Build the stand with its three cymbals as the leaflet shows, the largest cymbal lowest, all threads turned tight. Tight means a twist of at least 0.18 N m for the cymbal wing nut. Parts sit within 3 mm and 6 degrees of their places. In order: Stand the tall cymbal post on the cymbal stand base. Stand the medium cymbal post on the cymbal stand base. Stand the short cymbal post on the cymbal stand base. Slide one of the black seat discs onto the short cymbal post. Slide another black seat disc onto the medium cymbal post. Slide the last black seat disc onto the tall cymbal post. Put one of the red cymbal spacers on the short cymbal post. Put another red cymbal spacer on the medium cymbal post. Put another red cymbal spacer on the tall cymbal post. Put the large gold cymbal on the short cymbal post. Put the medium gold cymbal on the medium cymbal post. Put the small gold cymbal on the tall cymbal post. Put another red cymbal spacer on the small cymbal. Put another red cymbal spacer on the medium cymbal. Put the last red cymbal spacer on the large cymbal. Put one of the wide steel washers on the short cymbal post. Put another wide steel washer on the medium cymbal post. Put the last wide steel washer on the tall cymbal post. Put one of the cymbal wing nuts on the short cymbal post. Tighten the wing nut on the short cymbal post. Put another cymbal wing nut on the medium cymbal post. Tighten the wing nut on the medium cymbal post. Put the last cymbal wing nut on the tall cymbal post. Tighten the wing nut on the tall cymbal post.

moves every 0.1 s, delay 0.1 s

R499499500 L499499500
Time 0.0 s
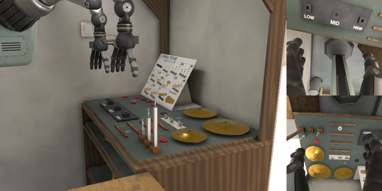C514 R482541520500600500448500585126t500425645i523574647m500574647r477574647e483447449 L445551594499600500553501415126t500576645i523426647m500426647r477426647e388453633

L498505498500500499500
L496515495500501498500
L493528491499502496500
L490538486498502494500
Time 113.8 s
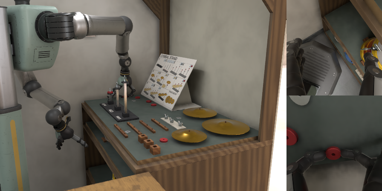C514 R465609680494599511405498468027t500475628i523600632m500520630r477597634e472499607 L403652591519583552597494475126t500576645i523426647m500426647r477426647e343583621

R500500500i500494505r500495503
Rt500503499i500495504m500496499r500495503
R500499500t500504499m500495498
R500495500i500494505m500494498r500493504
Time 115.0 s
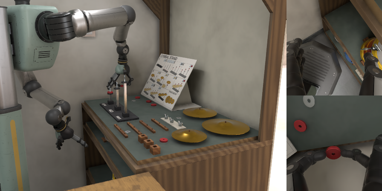C514 R461586676495599512405499470027t500475629i523590639m500520631r477589640e478483599 L403652591519583552597494475126t500576645i523426647m500426647r477426647e343583621

R482455485499503500500t500503499m500496498
R482456485499502500500i500502498m500495498r500499501e500473488
R483459486499502500500t500504499i500501499m500494498r500497502e498474489
R486465489i500499500r500495503
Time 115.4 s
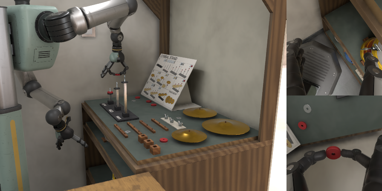C514 R454567669496599512404499473027t500475629i523592638m500520631r477589639e479471592 L403652591519583552597494475126t500576645i523426647m500426647r477426647e343583621

R489474491499501501500
R493485495500501501500m500495498r500496502
Rt500503499i500505496m500497499r500501500
Ri500507495r500503498
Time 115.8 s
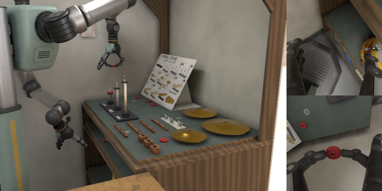C514 R450558666495599512403499475026t500476629i523587641m500520631r477584642e479468590 L403652591519583552597494475126t500576645i523426647m500426647r477426647e343583621

Rr500504497
Ri500507495r500503498
hold
hold
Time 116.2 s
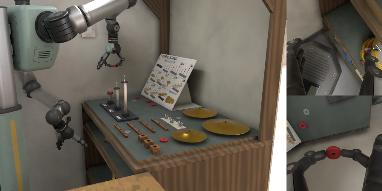C514 R450558666495599512403498475027t500476629i523592638m500520631r477589639e479468590 L403652591519583552597494475126t500576645i523426647m500426647r477426647e343583621

R498499500r500501499
hold
hold
hold
B498500496
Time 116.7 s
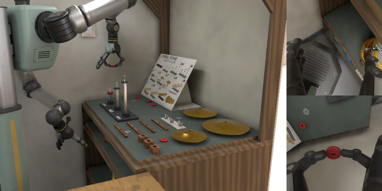C514 R450558666495599512403498475027t500476629i523593637m500520631r477590638e479468590 L403652591519583552597494475126t500576645i523426647m500426647r477426647e343583621

B490499484
B480498467
B471498452
B464498440
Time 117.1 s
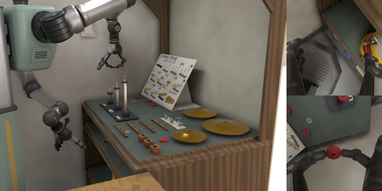C514 R455558652496599512401498484027t500476629i523593637m500520631r477590638e477467573 L401652581524583550594494466126t500576645i523426647m500426647r477426647e345583616

B461498434
B461498434
B463498438
B469498447
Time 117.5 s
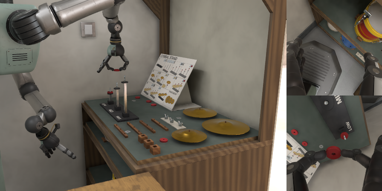C514 R461558616499599513400498503027t500476629i523593637m500520631r477590638e467468536 L395652558533583545586494449126t500576645i523426647m500426647r477426647e346583603

B477498460
B487499476
hold
hold
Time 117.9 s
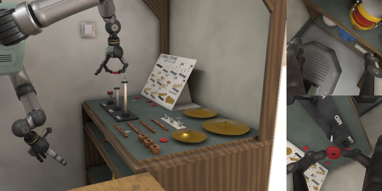C514 R461557602500599513401498511027t500476629i523593637m500520631r477590638e461468522 L391652549537583542581494442126t500576645i523426647m500426647r477426647e346583598

hold
hold
hold
hold
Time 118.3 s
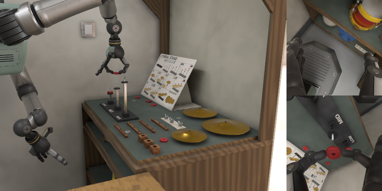C514 R462558603500599513401498511027t500476629i523593637m500520631r477590638e462468522 L391652550536583542581494442126t500576645i523426647m500426647r477426647e346583599

hold
hold
hold
hold
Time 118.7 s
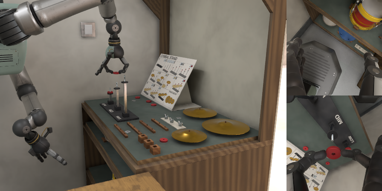C514 R462558603500599513401498511027t500476629i523593637m500520631r477590638e462468522 L391652550536583542581494442126t500576645i523426647m500426647r477426647e346583598

R500499500
R502499500
hold
hold
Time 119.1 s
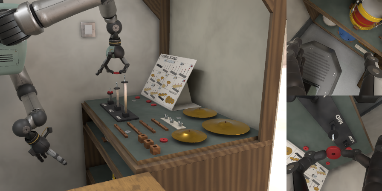C514 R463558603500599513401498511027t500476629i523593637m500520631r477590638e462468522 L391652550536583542581494442126t500576645i523426647m500426647r477426647e346583598

hold
R498508497
R497516495
R497518496
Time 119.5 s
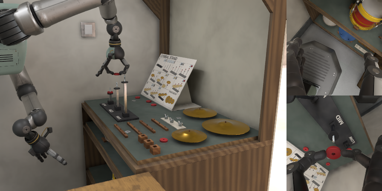C514 R462561602500599513401498511027t500476629i523593637m500520631r477590638e463470521 L391652550536583542581494442126t500576645i523426647m500426647r477426647e346583598

R498517498
R498513501
R499509503
R499504503
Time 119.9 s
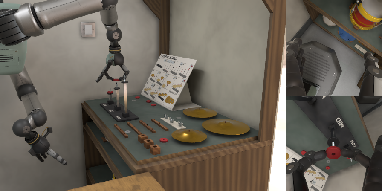C514 R462567602500599513401498511027t500476629i523593637m500520631r477590638e464473522 L391652550536583542581494442126t500576645i523426647m500426647r477426647e346583598

hold
hold
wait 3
R499500500
R499501501
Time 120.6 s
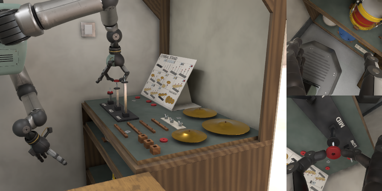C514 R462568603500599513401498511027t500476629i523593637m500520631r477590638e464474523 L391652550536583542581494442126t500576645i523426647m500426647r477426647e346583598

R499502501
R498502502
R498502501
hold
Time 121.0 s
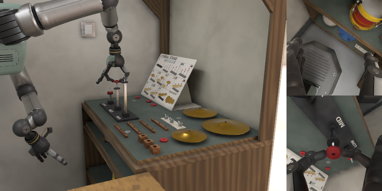C514 R462569603500599513401498511027t500476629i523593637m500520631r477590638e464474523 L391652550536583542581494442126t500576645i523426647m500426647r477426647e346583598

R499500500
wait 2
R499502500
R499506499
R498509499
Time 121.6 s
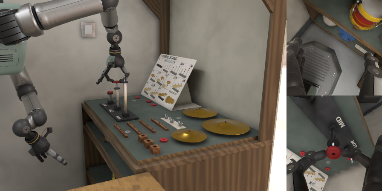C514 R462570603500599513401498511027t500476629i523593637m500520631r477590638e464475524 L391652550536583542581494442126t500576645i523426647m500426647r477426647e346583598

R498510499
R499511500
R499511500t500502499
R498507500t500501500i500501499m500499500
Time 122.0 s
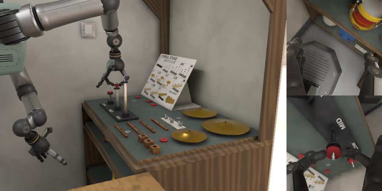C514 R463575603500599513401498511027t500476629i523593637m500520631r477590638e465478524 L391652550536583542581494442126t500576645i523426647m500426647r477426647e346583598

Rt500499500i500501500m500501500
hold
R499499500t500499500i500501499m500501500
Rt500498500i500500501
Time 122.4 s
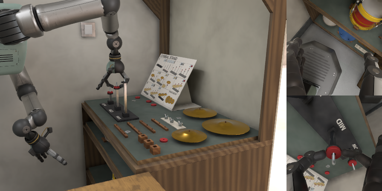C514 R462576603500599513401498511029t500475629i523593637m500522631r477590638e465479524 L391652550536583542581494442126t500576645i523426647m500426647r477426647e346583598

Rt500496500i500501500m500503500
Rt500495500i500499501m500504500
Rt500497500i500502498r500504498
Rt500499500i500506495m500502499r500508495
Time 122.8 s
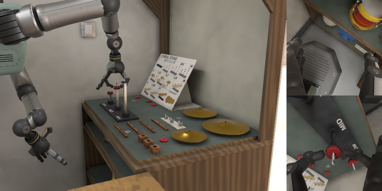C514 R462576603500599513401498511036t500471629i523593637m500525631r477590638e465479524 L391652550536583542581494442126t500576645i523426647m500426647r477426647e346583598

Rt500501500i500505496r500509494
Ri500505496r500507495
Ri500504497r500504496
Rt500501500i500504497r500502498
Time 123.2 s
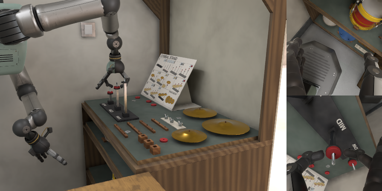C514 R462576603500599513401498511037t500472629i523596635m500526631r477600631e465479524 L391652550536583542581494442126t500576645i523426647m500426647r477426647e346583598

Rr500504497
Ri500504496r500504496
Rr500503497
R499497500i500504496
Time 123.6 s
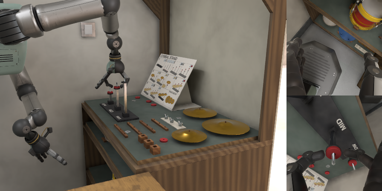C514 R462576603500599513401498511036t500472629i523599633m500526631r477602630e465479524 L391652550536583542581494442126t500576645i523426647m500426647r477426647e346583598

R499487500i500504496
R499476500i500504496e496486500
R499472501e495482499
R499475500i500506494
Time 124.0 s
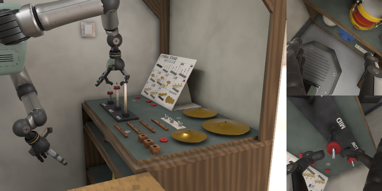C514 R463570603500599513401498511036t500472629i523598633m500526631r477602629e464473523 L391652550536583542581494442126t500576645i523426647m500426647r477426647e346583598

R504482498499497500500
R510488496499493500500
R518489493498489500500i500504496
R524487490498486500500t500499500m500501500
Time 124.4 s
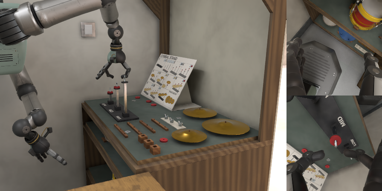C514 R466563602499599512400498504036t500472629i523599632m500526631r477603629e463470522 L391652550536583542581494442126t500576645i523426647m500426647r477426647e346583598

R524487490498486500500
R519489492499488499500
R510493496499493499500
Ri500504496
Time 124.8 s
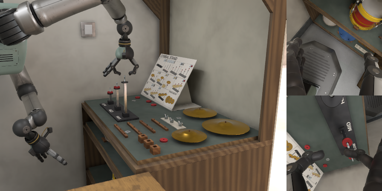C514 R475558598497600509401499485038t500471629i523598633m500527631r477603629e462467521 L391652550536583542581494442126t500576645i523426647m500426647r477426647e346583598

R499499500
hold
hold
Ri500504496
B501498503
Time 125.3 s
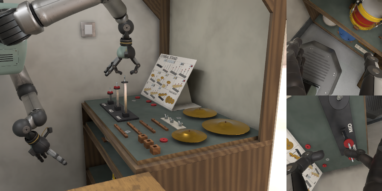C514 R476558598497600509401499485038t500471629i523598633m500527631r477603629e462467521 L391652550536583542581494442126t500576645i523426647m500426647r477426647e346583598

B502493513
B505486528
Ri500504496 B508480542
B511474554
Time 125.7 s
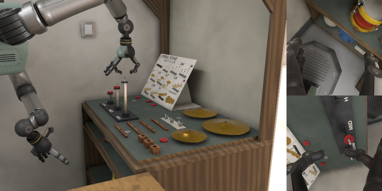C514 R475558605497600508403499477038t500471629i523598633m500527631r477603629e467467527 L394652551533583545586493449126t500576645i523426647m500426647r477426647e346583596

B513469563
B514466570
Ri500504496 B515465573
B515466572
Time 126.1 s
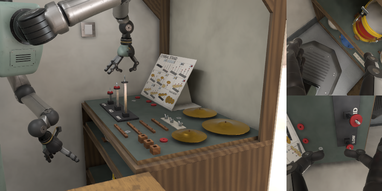C514 R472558624495600507409499458038t500471629i523598633m500527631r477603629e480467546 L404652554523583551594494467126t500576645i523426647m500426647r477426647e348583588

B514467569
B513470562
Ri500504496 B511475552
B508481540
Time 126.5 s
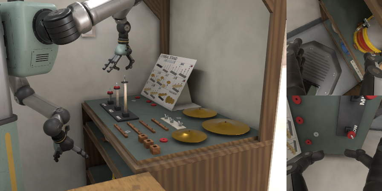C514 R466558640494600506419499442038t500471629i523597634m500527631r477603629e488467565 L412652559513583554599494485126t500576645i523426647m500426647r477426647e350583582

B504487527
B502495512
Ri500504497
hold
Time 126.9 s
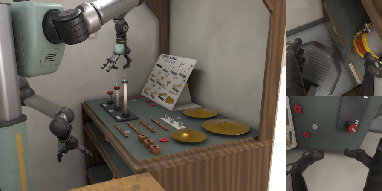C514 R463558644494600506422499438038t500471629i523597634m500527631r477603629e489467571 L414652560511583555599494490126t500576645i523426647m500426647r477426647e350583581

hold
Ri500504496
hold
Ri500504497
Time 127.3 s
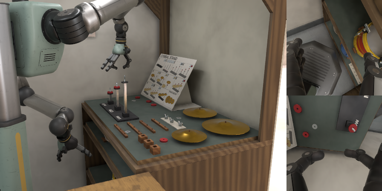C514 R463558644494600506422499438038t500471629i523599632m500527631r477603629e489467570 L414652560511583555599494490126t500576645i523426647m500426647r477426647e350583581

Ri500502498
Ri500503497
hold
R500500500
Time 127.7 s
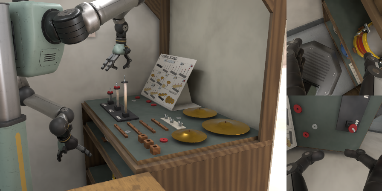C514 R463558644494600506422499438038t500471629i523602629m500527631r477603629e489467570 L414652560511583555599494490126t500576645i523426647m500426647r477426647e351583581

R508509501500495499500
R518519502499489499500m500501500
R525525503499485499500
R528528503499483499500
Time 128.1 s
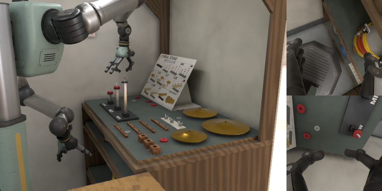C514 R470565646494600504431499428038t500471629i523603629m500527631r477603629e489470572 L414652560511583555599494490126t500576645i523426647m500426647r477426647e351583581

R528529503499483498500
R528528504499483498500t500499500e499522510
R529528504500483498500e501528510
R529528503500484498500e501530509
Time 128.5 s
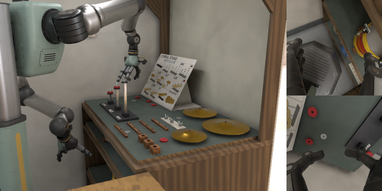C514 R483578648495600501452499412039t500471629i523603629m500528631r477603629e489479576 L414652560511583555599494490126t500576645i523426647m500426647r477426647e351583581

R529529503500484497500e498531510
R528528503500483497500t500499500m500501500e495531511
R527527503500483497500e492529511
R527527504500484498500e491530513
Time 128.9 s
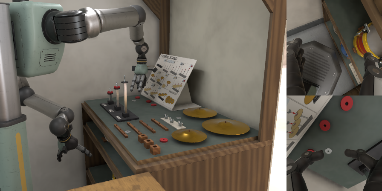C514 R496591650498600500475499403040t500470629i523603629m500528631r477603629e488492580 L414652560511583555599494490126t500576645i523426647m500426647r477426647e350583581

R521522503500487498500m500501500e489527511
R515515502500490498500e490521509
R508508500e494514504 Le500500501
hold
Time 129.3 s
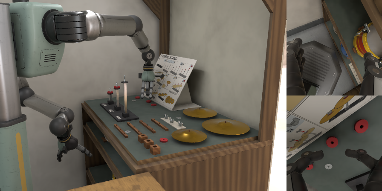C514 R504598651500600500490500401041t500470629i523603629m500529631r477603629e485500583 L414652560511583555599494490126t500576645i523426647m500426647r477426647e350584580

hold
hold
R498508500
R499517501
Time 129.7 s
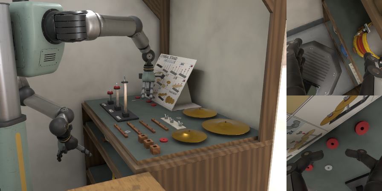C514 R504600651500600500489500401041t500470629i523603629m500529631r477603629e484501583 L414652560511583555599494490126t500576645i523426647m500426647r477426647e351583581

R498520501
R499517501
R499514499
R498510499
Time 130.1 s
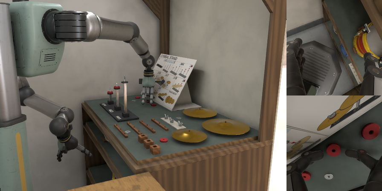C514 R504608652500600500489500401041t500470629i523603629m500529631r477603629e481508585 L414652560511583555599494490126t500576645i523426647m500426647r477426647e350583581

R498505499
hold
hold
Rt500502500m500498500
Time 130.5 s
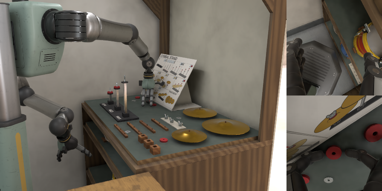C514 R504609652500600500489500401041t500470629i523603629m500529630r477603629e480509585 L414652560511583555599494490126t500576645i523426647m500426647r477426647e350583581

Rt500505500m500495500
hold
hold
Rt500503500m500495500
hold
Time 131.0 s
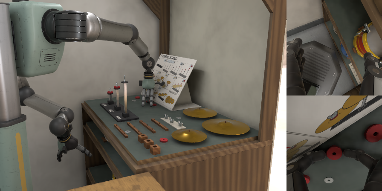C514 R504609652500600500489500401032t500474628i523603629m500524630r477603629e480509586 L414652560511583555599494490126t500576645i523426647m500426647r477426647e350583581

Rm500496500
Rt500503500m500496500
Rt500501500m500500501
Ri500499501m500498499r500499501
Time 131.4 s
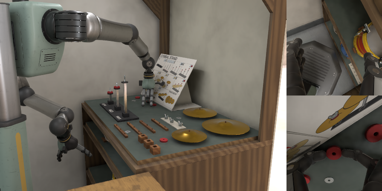C514 R504609652500600500489500401029t500475629i523603629m500521630r477602629e480509585 L414652560511583555599494490126t500576645i523426647m500426647r477426647e350583581

Rt500502499i500494505m500495498r500494505
hold
Rt500503499i500494505m500495498r500494505
Ri500494505r500494505
Rt500504499i500494505r500494505
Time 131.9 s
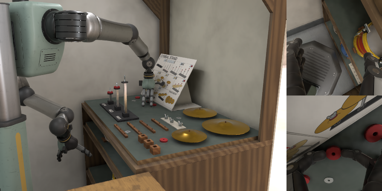C514 R504609652500600500489500401027t500475628i523598633m500520630r477598633e480509586 L414652560511583555599494490126t500576645i523426647m500426647r477426647e350583581

R499499499i500494505r500494505
R499495500i500494505m500495499r500494505
R499488500
R499479500
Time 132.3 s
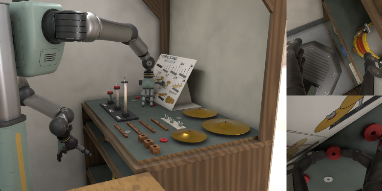C514 R504607652500600499489499401027t500476629i523593637m500520630r477593637e481507585 L414652561511583555599494490126t500576645i523426647m500426647r477426647e350583581

R498471498501501500500
R493462496501506500500
R490456493500511500500
R486454490500514500500
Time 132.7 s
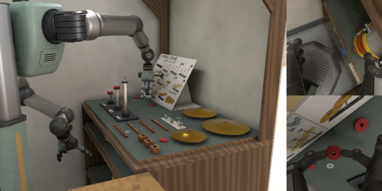C514 R502592651500600500481500402027t500476629i523591638m500520630r477592638e487496581 L414652560511583555599494490126t500576645i523426647m500426647r477426647e350583581

R484453489500516500500
R484452489500518500500e507467488
R484451489499518500500e501461489
R483451489499518500500e498461489
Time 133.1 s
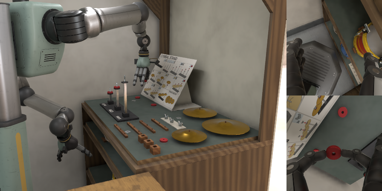C514 R496572646501600501457501410027t500476629i523591638m500520630r477592638e492481573 L414652560511583555599494490126t500576645i523426647m500426647r477426647e350583581

R483452489500518501500e498465489
R484453489500518501500e494464489
R485455489499517500500e489463490
R487463491499514500500e490472493
